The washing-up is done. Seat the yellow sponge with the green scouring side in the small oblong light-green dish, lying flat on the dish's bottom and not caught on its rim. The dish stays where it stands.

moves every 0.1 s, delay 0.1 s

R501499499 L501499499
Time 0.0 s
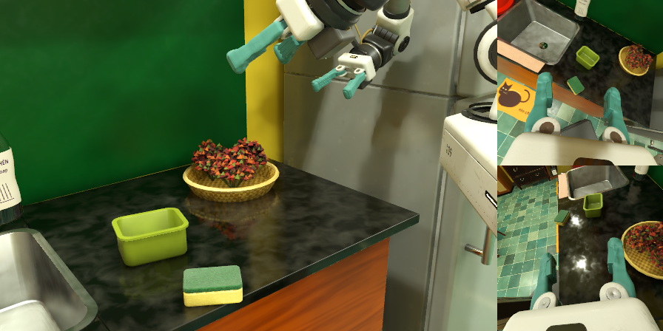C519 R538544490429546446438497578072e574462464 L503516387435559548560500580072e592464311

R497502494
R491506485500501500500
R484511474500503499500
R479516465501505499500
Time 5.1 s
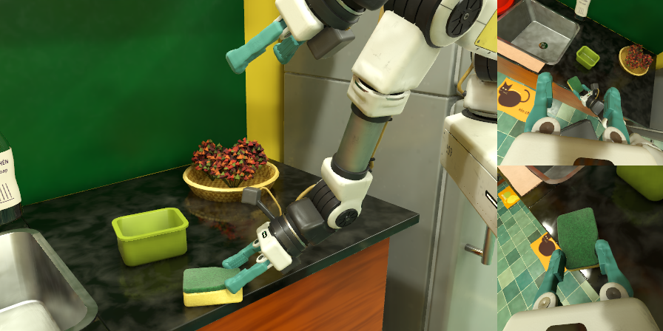C519 R490602412419558490488500599041e554500396 L502516386435559548559500580072e592464311

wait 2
R500490502
R498480504
R493471509500498500500
R489468514500496500500
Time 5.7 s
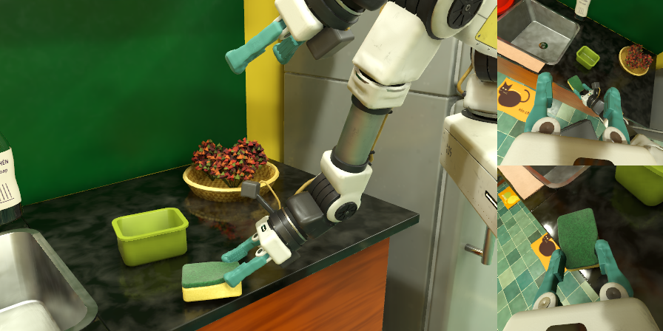C519 R489597413419558490487500599041e555494398 L502516386435559548560500580072e592464311

R488472516500495500500
R489480515500495499500
R493489510
hold
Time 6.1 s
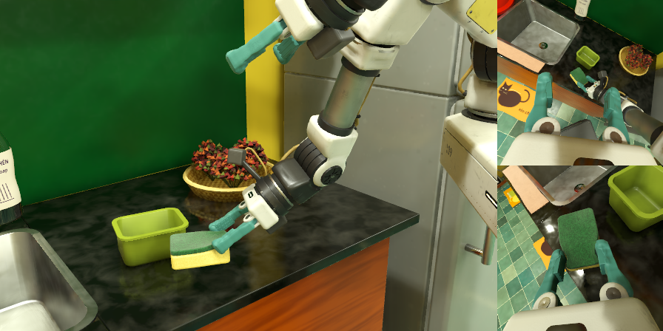C519 R484587418420558485481500598041e554487403 L502516387435559548560500580072e592464311

R501498500
hold
hold
hold
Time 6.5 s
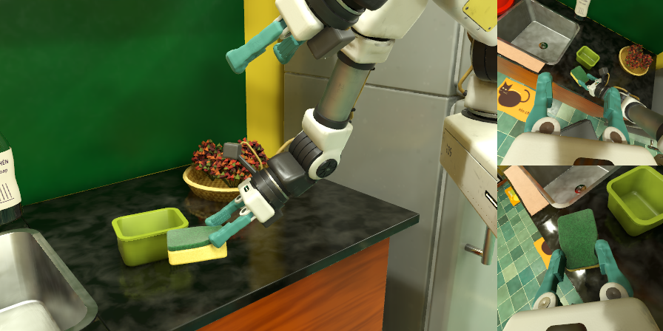C519 R484586419420559484480500598041e554487404 L503515386435559548559500580072e592464311

R496493506500498499500
R490486513500496498500
R484482521501494493500
R480481527502492488500
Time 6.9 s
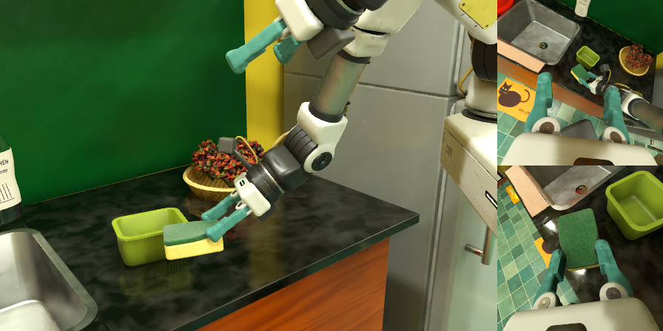C519 R481583422423561481477500597041e552483411 L503516386435559548560500580072e592464311

R478483530503492486500
R478486531504492485500
R479488530505492485500
R478490531506493486500
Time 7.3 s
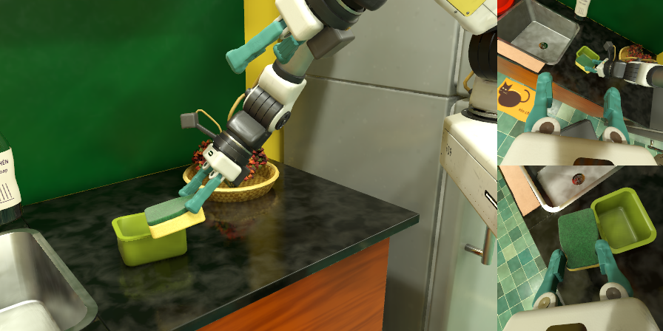C519 R472578432437574477467501594041e550478424 L502516387435559548560500580072e592464311

R480495530506494487500
R483499527505495488500
R487501521504496491500
R491501515503498495500
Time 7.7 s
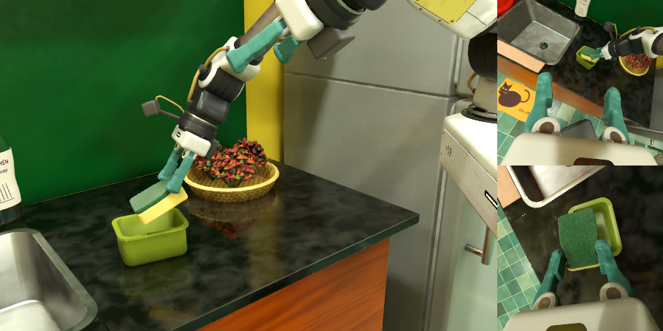C519 R461575445456587479458500591041e543487430 L502516387435559548559500580072e592464311

R496500508501499498500
hold
R501499500500500500500
hold
